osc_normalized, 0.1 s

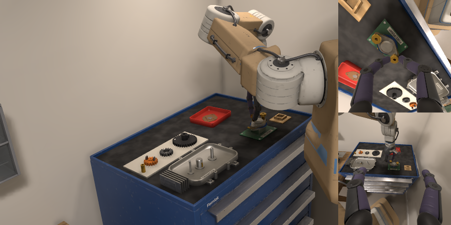R 314 57 324, 57 65 -50, 75 -66 0, 126, tips 0 -74 146, 0 74 147. L 457 268 80, 0 0 -100, -99 -13 1, 16, tips 0 16 146, 0 -16 146. Base. Camera -777 462 634, 92 6 -39, 3 -99 -10

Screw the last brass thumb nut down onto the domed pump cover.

[-0.002, -0.001, 0.001, 0.000, 0.000, 0.000, -1.00, 0.000, 0.000, 0.000, 0.000, 0.000, 0.000, 0.000, 0.000, 0.000, 0.000, 0.000, 0.000, 0.99, 0.000, 0.000, 0.000, 0.000, 0.000, 0.000, 0.000, 0.000, 0.000]
